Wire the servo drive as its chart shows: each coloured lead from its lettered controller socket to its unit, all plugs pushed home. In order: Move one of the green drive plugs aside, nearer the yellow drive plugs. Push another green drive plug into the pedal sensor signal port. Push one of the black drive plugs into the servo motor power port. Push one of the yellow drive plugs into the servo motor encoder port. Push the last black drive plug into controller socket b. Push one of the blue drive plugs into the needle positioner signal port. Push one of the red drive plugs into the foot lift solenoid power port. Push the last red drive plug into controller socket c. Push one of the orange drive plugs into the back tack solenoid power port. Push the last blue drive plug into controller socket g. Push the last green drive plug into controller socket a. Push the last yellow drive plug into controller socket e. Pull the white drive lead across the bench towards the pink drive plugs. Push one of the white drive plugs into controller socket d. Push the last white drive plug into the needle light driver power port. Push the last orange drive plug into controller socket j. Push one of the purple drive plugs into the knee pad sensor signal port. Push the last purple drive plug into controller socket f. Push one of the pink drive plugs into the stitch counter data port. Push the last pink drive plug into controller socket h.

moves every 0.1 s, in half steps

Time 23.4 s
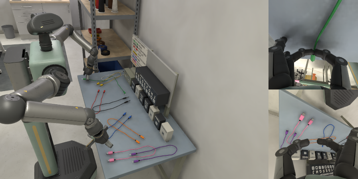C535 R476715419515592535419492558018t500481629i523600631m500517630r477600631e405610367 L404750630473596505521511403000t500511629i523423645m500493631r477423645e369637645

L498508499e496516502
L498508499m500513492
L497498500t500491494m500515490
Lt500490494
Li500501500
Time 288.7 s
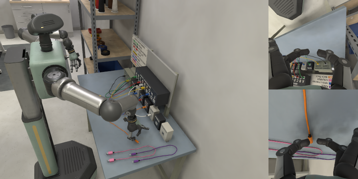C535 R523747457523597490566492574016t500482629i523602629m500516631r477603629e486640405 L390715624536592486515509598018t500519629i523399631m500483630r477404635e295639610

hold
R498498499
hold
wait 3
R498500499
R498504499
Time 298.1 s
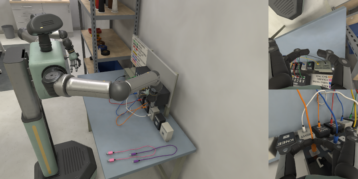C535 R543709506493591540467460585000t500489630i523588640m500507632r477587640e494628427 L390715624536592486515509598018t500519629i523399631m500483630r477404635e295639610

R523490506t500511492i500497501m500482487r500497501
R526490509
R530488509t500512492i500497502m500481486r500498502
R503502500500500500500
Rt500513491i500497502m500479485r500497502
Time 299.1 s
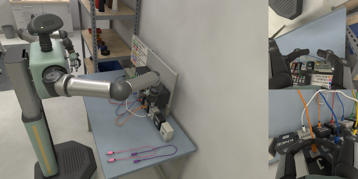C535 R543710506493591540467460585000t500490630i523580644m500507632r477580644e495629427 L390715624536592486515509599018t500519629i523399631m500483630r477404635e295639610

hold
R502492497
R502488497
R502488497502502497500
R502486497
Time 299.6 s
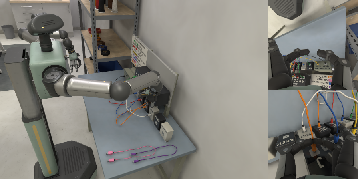C535 R543710506493591540467460586000t500490630i523578645m500508632r477579644e494629427 L390715624536592486515509598018t500519629i523399631m500483630r477404635e295639610

R503484495
R504484498502500497500
R506488499
R509490501
R513492502t500515489m500476482r500499501
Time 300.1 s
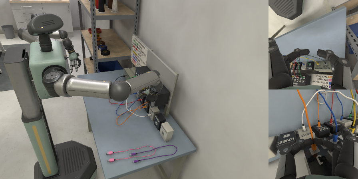C535 R544708506494591541467460585000t500490630i523578645m500508632r477579644e494628426 L390715624536592486515509598018t500519629i523399631m500483630r477404635e295639609

R515492503
R517492504
R518492506
R518494506
R518492506
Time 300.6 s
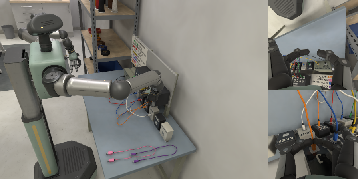C535 R545708506493591540467460585000t500490630i523578645m500507633r477578645e495628428 L390715624536592486515509598018t500519629i523399631m500483630r477404635e295639610

R523492506501502496500
R524492507
R529492508
R533492509
hold
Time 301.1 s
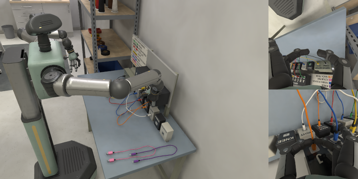C535 R545708506493592540467460586000t500490630i523578645m500507633r477578645e495628430 L389715624537592487515508599018t500519629i523399631m500483630r477404635e295639610

R504504501500500500500
hold
hold
hold
R509496501
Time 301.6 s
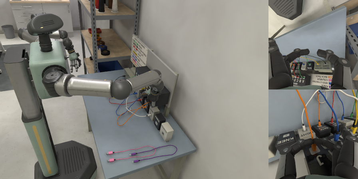C535 R545709507492592539468461586000t500490630i523578645m500507632r477578645e495628430 L390715624536592486515509599018t500519629i523399631m500483630r477404635e295639610

hold
hold
R501500498500500500500
hold
hold
hold
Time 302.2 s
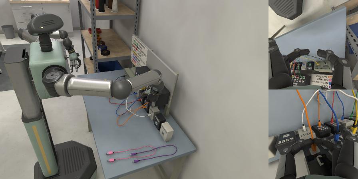C535 R545709507492592539468461586000t500490630i523578645m500507632r477578645e495628430 L390715624536592486515509599018t500519629i523399631m500483630r477404635e295639610

R498498499
hold
hold
hold
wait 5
R500498497t500514490i500501500m500478483r500502499
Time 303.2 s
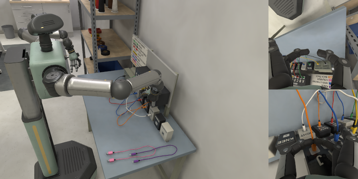C535 R545709507492592539468461586000t500490630i523578645m500507632r477578645e495628429 L390715624536592486515509598018t500519629i523399631m500483630r477404635e295639609

R504496498t500506494i500509496m500488490r500511494
R507496497501500498500t500497498i500518490m500502497r500518489
Rt500492499i500518489m500509498r500517489
R506496499t500492500i500515489m500510499r500513491
Rt500492500i500510492m500509500r500510492
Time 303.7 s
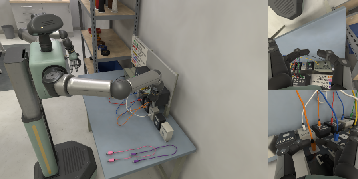C535 R546709506493592539467460586013t500484629i523598633m500515630r477597633e495628429 L390715624536592486515509598018t500519629i523399631m500483630r477404635e295639610

Rt500494500m500504500
Rt500498500m500500501
Rt500501500m500499500r500505496
hold
Rm500499500r500504496
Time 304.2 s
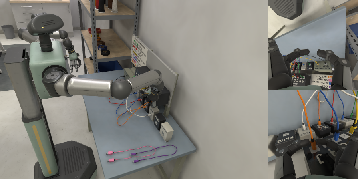C535 R546709506493592539467461586017t500482629i523603629m500516630r477603629e495628429 L390715624536592486515509598018t500519629i523399631m500483630r477404635e295639609

R500496497r500503497
R500494497
R498492496
R499484492
R497472483r500501499
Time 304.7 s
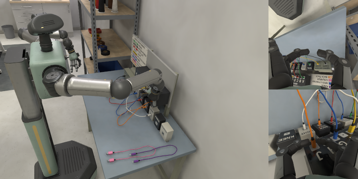C535 R546706505493592539467461586016t500482629i523603629m500516631r477605627e495627429 L390715624536592486515509598018t500519629i523399631m500483630r477404635e295639609

R489464477500496500500
R476464475498484499500r500499501
R469470475498474499500r500498502
R464482479497468498500
R464490482498464496500
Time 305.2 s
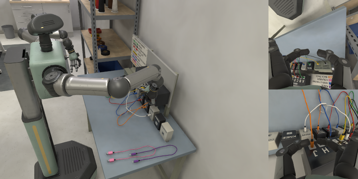C535 R539699500487592536449463577016t500482629i523603629m500516631r477603628e493622424 L390715624536592486515509598018t500519629i523399631m500483630r477404635e295639609

R466496478498464496500
R467500474498464496500
R472504470498464496500
R478508465498464496500
R483512466498464496500e498486503
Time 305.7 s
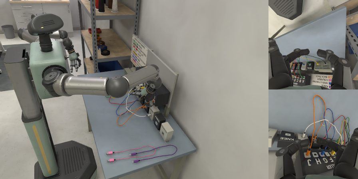C535 R531700492480594529424466556016t500482629i523603629m500516631r477603629e491620422 L390715624536592486515509598018t500519629i523399631m500483630r477404635e295639609

R487514466498464496500
R490514463498464496500
R492516463501464496500
R495516462501464496500
R495518462501464496500
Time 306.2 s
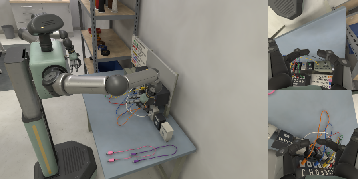C535 R529705482475595521408470526016t500482629i523603629m500516631r477603629e491617422 L390715624536592486515509598018t500519629i523399631m500483630r477404635e295639609

R496518465501464496500
R497518463501464496500
R497518463501464496500
R497518463501464496500
R498518462501464496500
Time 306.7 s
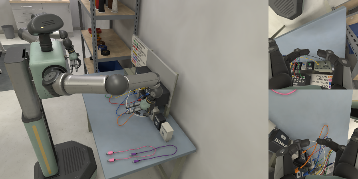C535 R529710472473595513404473493016t500482629i523603629m500516631r477603629e491617422 L390715624536592486515509598018t500519629i523399631m500483630r477404635e295639609

R498518462501464496500
R498518464502466497500e497492500
R498518464503464495500
R498516464503464495500
R497516463502466497500e500510493
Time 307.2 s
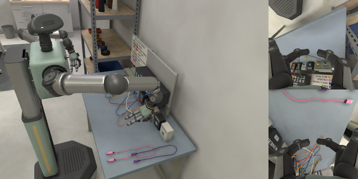C535 R529715462473596506411478460016t500482629i523603629m500516631r477603629e490615421 L390715624536592486515509598018t500519629i523399631m500483630r477404635e295639609

R497518463502464497500e501514491
R500520463502464497500
R500518463504464498500
R498518464504464498500e498512489
R498518464504466498500e499516487
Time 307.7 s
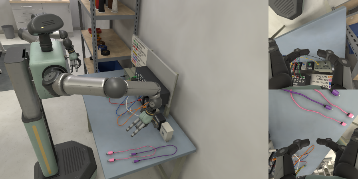C535 R529721452474597500430481431016t500482629i523603629m500516631r477603629e489618418 L390715624536592486515509598018t500519629i523399631m500483630r477404635e295639610

R498518462504466498500e500510493
R500518463504464498500e499508492
R498518464504464498500e498512489
R498518464503464500500e498514489
R497520466503464500500e498514489
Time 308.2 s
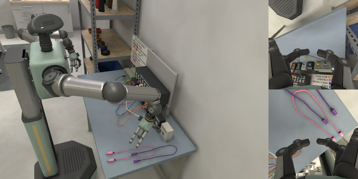C535 R529726442476597495457485411016t500482629i523603629m500516631r477603629e489621414 L390715624536592486515509599018t500519629i523399631m500483630r477404635e295639609

R497522466503464500500e500518490
R497522466504464501500e498516489
R499522467504464501500e500516493
R499524470503464500500e498518489
R498526472503464500500e500520493
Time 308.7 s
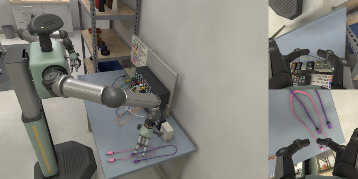C535 R529733434477597491491488401016t500482629i523603629m500516631r477603629e488626411 L390715624536592486515509599018t500519629i523399631m500483630r477404635e295639610

R499530474503464502500e501520496
R499532477503466502500e503522500
R498534482503466502500e503522500
R500534490504466501500e505520506
R499534494502472501500e507520510
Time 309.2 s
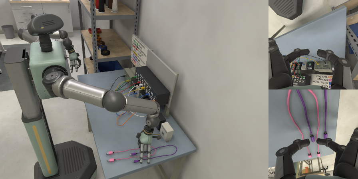C535 R529743429479597487523492403016t500482629i523603629m500516631r477603629e489632411 L390715624536592486515509599018t500519629i523399631m500483630r477404635e295639610

R497534498502482501500e505528506
R500526500501492498500e502526501
R498514499
hold
R498496499500500500500
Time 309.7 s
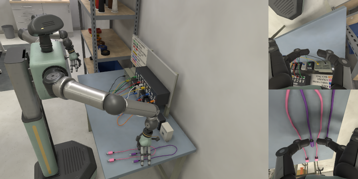C535 R529747429480597486529492405016t500482629i523603629m500516631r477603629e489636411 L390715624536592486515509599018t500519629i523399631m500483630r477404635e295640609

hold
hold
R498500499
R494502498
R491504499
R490504497
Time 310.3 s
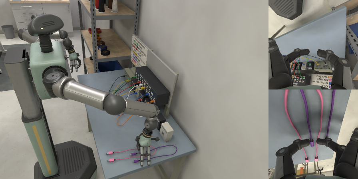C535 R528748429479597486529492405016t500482629i523603629m500516631r477603629e489636411 L390715624536592486515509599018t500519629i523399631m500483630r477404635e295640609

R490502497
R490502497500498500500
R490502497
R490504497
R490504497
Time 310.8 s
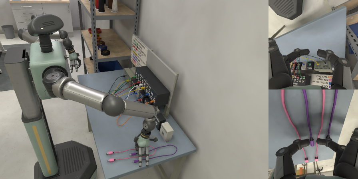C535 R526749428480597486530492405016t500482629i523603629m500516631r477603629e488636409 L390715624536592486515509599018t500519629i523399631m500483630r477404635e295640609

R490504497
R492504497
R497506498
R498508499
R498508499
